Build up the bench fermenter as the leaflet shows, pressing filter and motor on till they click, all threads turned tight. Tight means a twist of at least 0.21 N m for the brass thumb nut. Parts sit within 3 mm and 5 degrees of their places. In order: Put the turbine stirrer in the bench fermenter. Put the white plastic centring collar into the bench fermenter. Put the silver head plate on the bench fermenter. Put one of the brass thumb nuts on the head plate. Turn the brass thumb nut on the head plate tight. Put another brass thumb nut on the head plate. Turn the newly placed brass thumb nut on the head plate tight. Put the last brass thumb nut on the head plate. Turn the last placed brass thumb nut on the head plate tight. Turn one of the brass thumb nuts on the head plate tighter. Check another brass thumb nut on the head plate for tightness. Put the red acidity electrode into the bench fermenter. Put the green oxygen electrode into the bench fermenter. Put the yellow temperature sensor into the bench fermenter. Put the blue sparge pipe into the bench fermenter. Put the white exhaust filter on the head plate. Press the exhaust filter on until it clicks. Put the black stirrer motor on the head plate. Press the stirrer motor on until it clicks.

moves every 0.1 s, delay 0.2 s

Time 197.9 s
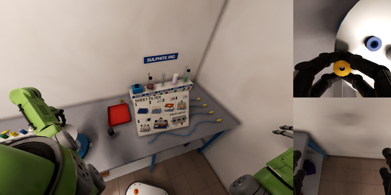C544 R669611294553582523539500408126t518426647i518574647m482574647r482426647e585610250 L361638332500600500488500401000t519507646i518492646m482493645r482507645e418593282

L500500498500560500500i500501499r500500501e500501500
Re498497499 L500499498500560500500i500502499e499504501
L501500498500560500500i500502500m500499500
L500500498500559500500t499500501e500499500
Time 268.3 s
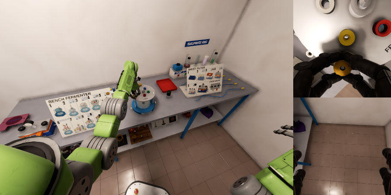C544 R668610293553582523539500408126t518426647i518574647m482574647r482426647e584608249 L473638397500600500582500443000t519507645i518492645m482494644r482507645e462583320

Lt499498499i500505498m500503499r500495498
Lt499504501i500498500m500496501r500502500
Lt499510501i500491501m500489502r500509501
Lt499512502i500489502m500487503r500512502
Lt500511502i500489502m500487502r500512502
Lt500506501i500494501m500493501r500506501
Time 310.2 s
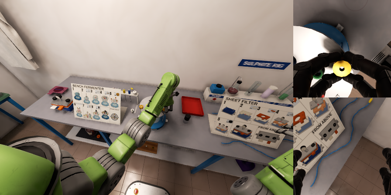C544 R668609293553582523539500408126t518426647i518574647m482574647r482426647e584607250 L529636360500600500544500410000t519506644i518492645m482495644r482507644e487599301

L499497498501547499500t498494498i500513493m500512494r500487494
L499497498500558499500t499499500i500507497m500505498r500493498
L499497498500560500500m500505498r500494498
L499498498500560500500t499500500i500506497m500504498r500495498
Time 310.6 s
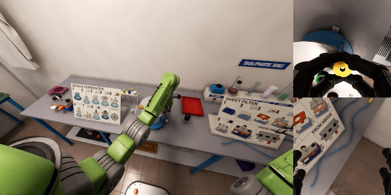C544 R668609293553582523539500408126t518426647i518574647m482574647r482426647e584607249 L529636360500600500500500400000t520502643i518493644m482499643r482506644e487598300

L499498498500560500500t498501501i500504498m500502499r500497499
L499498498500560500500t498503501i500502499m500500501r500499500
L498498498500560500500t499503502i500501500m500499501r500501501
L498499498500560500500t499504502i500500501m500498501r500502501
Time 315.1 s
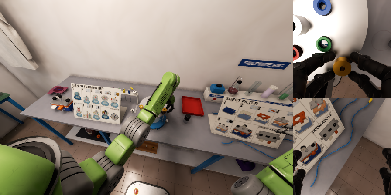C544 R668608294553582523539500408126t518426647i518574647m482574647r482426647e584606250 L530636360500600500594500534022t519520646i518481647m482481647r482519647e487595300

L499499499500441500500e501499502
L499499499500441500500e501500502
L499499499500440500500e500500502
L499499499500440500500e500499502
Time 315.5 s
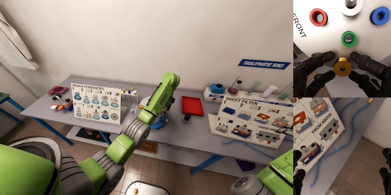C544 R668608293553582523539500408126t518426647i518574647m482574647r482426647e584606250 L529636360500600500543500590023t519520646i518481647m482481647r482519647e487595300

L499499499500440500500e500499501
L498499499500440500500e500499501
L498499499500440500500e500500501
L499500499500440500500e500500501
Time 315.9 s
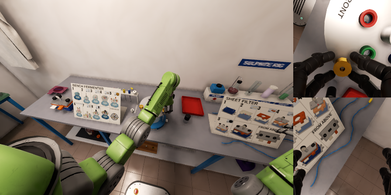C544 R668608294553582523539500408126t518426647i518574647m482574647r482426647e584606250 L530636360500600500459500591022t519519646i518481647m482481647r482519647e487595300

L499500499500440500500e500500502
L499499499500441500500e500500501
L498499499501440500500r500501500e500500501
L498499499501440500500e500500501
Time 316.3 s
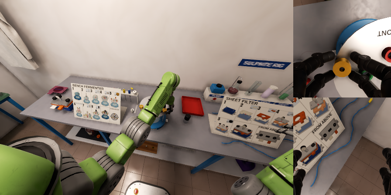C544 R668608294553582523539500408126t518426647i518574647m482574647r482426647e584606250 L530636360500600500403500526023t519519646i518481647m482481647r482519647e487595300

L499499499500440499500e501500501
L499500499500440499500e501500502
L499499499500440500500e501499501
L498499499500440500500
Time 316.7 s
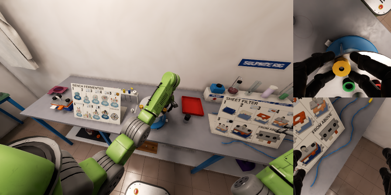C544 R668608294553582523539500408126t518426647i518574647m482574647r482426647e584606250 L530635360500600500425500434023t519519646i518481647m482481647r482519647e487595300

L498499499500440500500
L498500500500440500500
L499499499500444500500e502507503
L498500499500465500500m500499500
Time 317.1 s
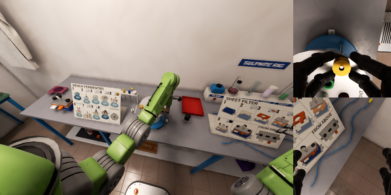C544 R668608294553582523539500408126t518426647i518574647m482574647r482426647e584606250 L529636360500600500503500400023t519519646i518481647m482481647r482519647e488598301

L498499499501487500500
hold
hold
hold
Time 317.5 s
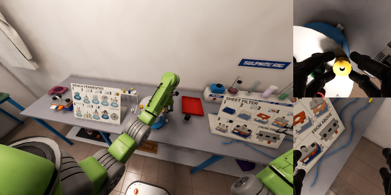C544 R668608293553582523539500408126t518426647i518574647m482574647r482426647e584606250 L529636360500600500545500410023t519519646i518481647m482481647r482519647e488599301

hold
Lt500496500i500505500m500505500r500494500
hold
Lt500496500i500505500m500505500r500494500
Lt500496501i500505500m500505500r500494500
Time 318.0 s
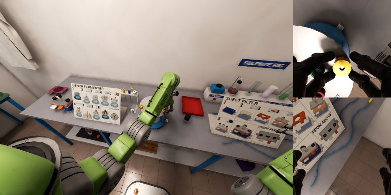C544 R668608294553582523539500408126t518426647i518574647m482574647r482426647e584606250 L529636360500600500544500410021t519519646i518481647m482482647r482519647e488599301

Lt500496501i500505500m500505500
Lt500495500
Lt500494497i500509496m500508496r500491496
Lt500491495i500514493m500514493r500485493
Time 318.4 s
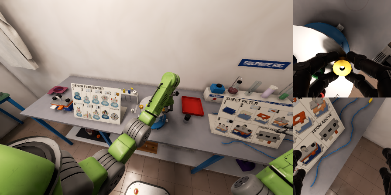C544 R668608294553582523539500408126t518426647i518574647m482574647r482426647e584606250 L529636360500600500544500410010t519513647i518488647m482488647r482511647e488599301

L499499499500513500500t500494497i500509496m500509496r500491496
L499499499500536500500i500509496m500507497r500492496
L499498499500554499500t499494498i500512495m500510496r500488495
L499498499500560499500t499493497i500513494m500511495r500487494
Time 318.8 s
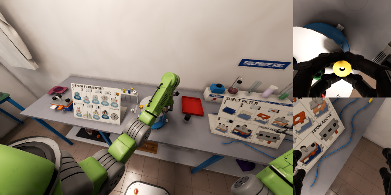C544 R668608293553582523539500408126t518426647i518574647m482574647r482426647e584606250 L529636360499600500531500405000t519508645i518492645m482493644r482507645e488598300

L499499499500560500500t499492496i500514493m500513494r500486493
L499498498500560500500i500515493r500486493
L498498498500560500500t500493497i500514494m500512495
L498498498500560500500t500494497i500512494m500511495r500488494
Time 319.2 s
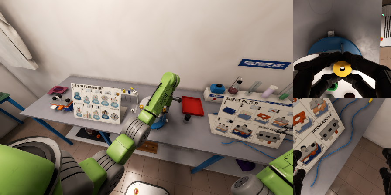C544 R668608293553582523539500408126t518426647i518574647m482574647r482426647e584606250 L530636360500600500448500414000t519507644i518493645m482494644r482506645e487595299

L498498498500560500500t500495498i500512495m500510496
L498499498500559500500i500511495m500509496r500490495
L498499498500559500500t499497499i500509496m500508497r500491496
L498499498500560500500m500507497r500492496
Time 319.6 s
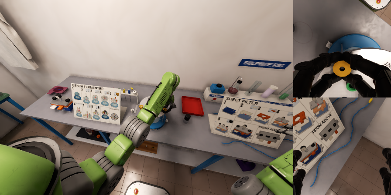C544 R668608293553582523539500408126t518426647i518574647m482574647r482426647e584606249 L529636360500600500403500475000t519506644i518493645m482494644r482506645e486592298

L498499499500560500500t499498499i500508497m500506498r500493497e501493501
L498499499500560500500t499498499i500506497m500505498r500494497e501498502
L498499499500560500500t499499500i500506498m500504499r500495498e501501502
L498499499500560500500i500505498e501501502
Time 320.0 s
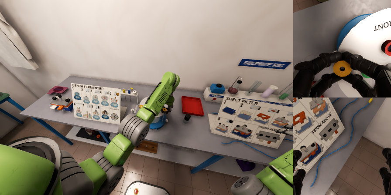C544 R668608293553582523539500408126t518426647i518574647m482574647r482426647e584606250 L530636360500600500419500558000t519507645i518493645m482494645r482507645e486588298

L498499499500560500500m500503499r500495498
Re501499501 L498499499500559500500t500499500i500504499m500502499r500496499e501499501
L498499499501560500500t499500500i500502499m500501500r500498499e501501500
L498499499501560500500t500501500m500500501e501500500
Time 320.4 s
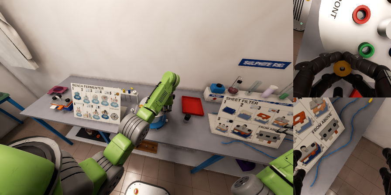C544 R668608294553582523539500408126t518426647i518574647m482574647r482426647e584606250 L530635360500600500493500600000t519507645i518492646m482494645r482507646e486587298

L498499499500560500500i500501499r500497499e501498500
L498499499500560500500t499501501i500501500m500499501r500497500e501500501
L499499499500560500500t499501501m500499500r500498500e501502501
L499500499500560500500e501501501
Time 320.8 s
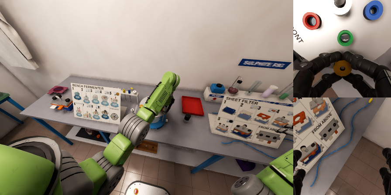C544 R668608294553582523539500408126t518426647i518574647m482574647r482426647e584606250 L529635360500600500579500561000t519508645i518492646m482494646r482508646e486587298

L499500499500560500500i500500499m500498500r500500499e501499501
L499500499500560500500i500500499e501500501
L499500499500560500500r500501500e500499501
L499499499500560500500i500501500m500500501r500498500e500499501
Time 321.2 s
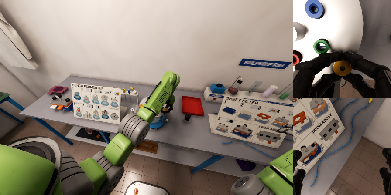C544 R668608294553582523539500408126t518426647i518574647m482574647r482426647e584606250 L530635360500600500598500478001t519508646i518491646m482493646r482508646e486587298

L498499499500547500500
L498499499500524499500i500500501m500499501r500501500
hold
hold
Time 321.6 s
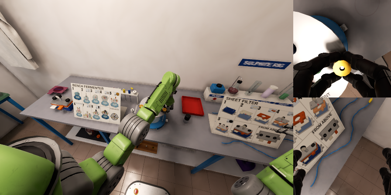C544 R668608293553582523539500408126t518426647i518574647m482574647r482426647e584606250 L529635360500600500557500418001t519508646i518491646m482493646r482508647e486586298

Lm500498500
Lt500503500i500498500m500496500r500502500
Lt500508500i500493500m500491500r500507500
Lt500510501i500490500m500489501r500509500
